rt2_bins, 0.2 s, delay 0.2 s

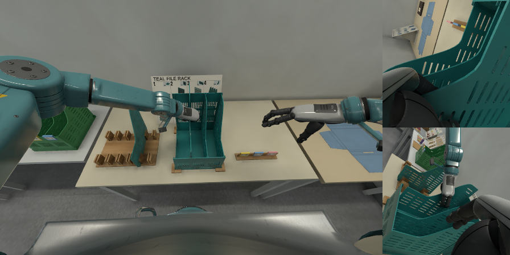R 348 -309 340, 10 15 -98, 48 86 18, 96, tips 15 -12 123, 21 106 124, 4 106 125. L 531 -12 199, 50 1 -87, 3 100 3, 0, tips 15 -40 124, 21 -53 125, 4 -53 125. Base. Camera 119 -3 679, 60 -2 -80, -4 -100 0

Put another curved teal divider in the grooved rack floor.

0 128 128 128 128 128 128 0 128 128 128 128 128 128 128 128 128 127 128 115 128 128 128 255 128 128 128 128 128 128 128 128 128 128 128 128
